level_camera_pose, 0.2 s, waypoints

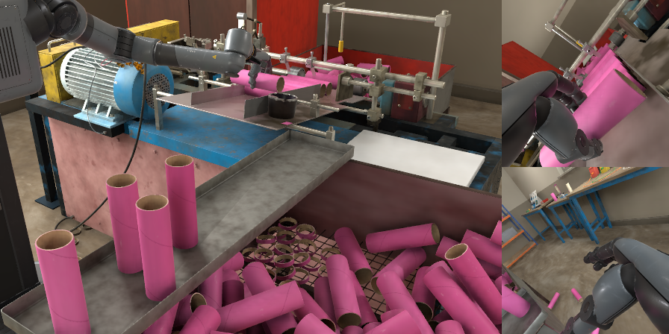R -595 475 698, 88 45 -12, -18 8 -98, 96, tips 17 -13 122, 29 106 123, 6 107 125, -18 107 121. L 22 528 1679, -6 93 37, -54 28 -79, 46, tips 17 -15 124, 26 -77 125, 6 -78 125, -15 -77 121. Base. Camera 847, 0 45 89, 100 1 0
R351619425588545488482508402096t500500500i500500500m500500500r500500500 L505632670494593537446528421046t500500500i500500500m500500500r500500500 B500500500

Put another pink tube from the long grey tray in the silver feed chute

L505639670494593537445528421031t501483497i499509499m500506499r500502500
